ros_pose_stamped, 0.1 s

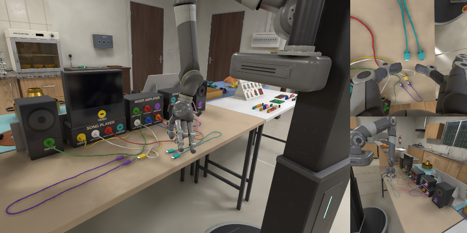R 336 261 61, -1 26 -97, -100 8 4, 30, tips 0 -28 158, 30 119 162, 0 26 160, -30 125 157. Base. Camera -344 649 437, 82 -47 -32, -49 -87 4
pose: {position: {x: 0.3356, y: 0.2614, z: 0.0606}, orientation: {x: -0.671, y: 0.730, z: 0.102, w: 0.084}}
gripper: {position: 0.0304}
thumb: {thumb_x: 0.0000, thumb_y: -0.0279, thumb_z: 0.1579}
index: {index_x: 0.0303, index_y: 0.1189, index_z: 0.1621}
middle: {middle_x: 0.0000, middle_y: 0.0258, middle_z: 0.1600}
ring: {ring_x: -0.0303, ring_y: 0.1246, ring_z: 0.1569}
base: {forward: 0.0000, left: 0.0000, turn_left: 0.000}

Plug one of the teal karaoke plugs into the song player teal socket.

pose: {position: {x: 0.3358, y: 0.2620, z: 0.0544}, orientation: {x: -0.670, y: 0.730, z: 0.100, w: 0.086}}
gripper: {position: 0.0301}
thumb: {thumb_x: 0.0000, thumb_y: -0.0278, thumb_z: 0.1580}
index: {index_x: 0.0303, index_y: 0.1244, index_z: 0.1565}
middle: {middle_x: 0.0000, middle_y: 0.0263, middle_z: 0.1602}
ring: {ring_x: -0.0303, ring_y: 0.1249, ring_z: 0.1567}
